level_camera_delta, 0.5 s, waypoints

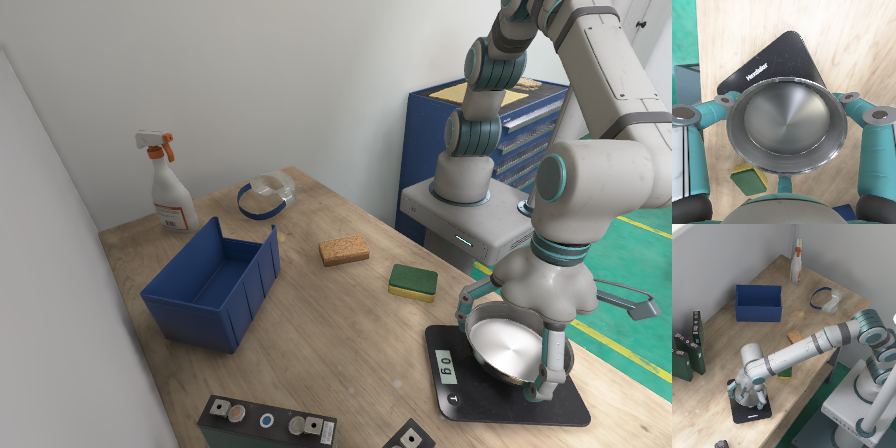R 272 465 319, 1 100 -5, -92 -1 -40, 127, tips 0 -72 179, 61 38 179, -65 40 179. Camera 546, -1 59 81, 100 2 0

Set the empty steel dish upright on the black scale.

R510539498506498498485t499506500i480495498m526491498
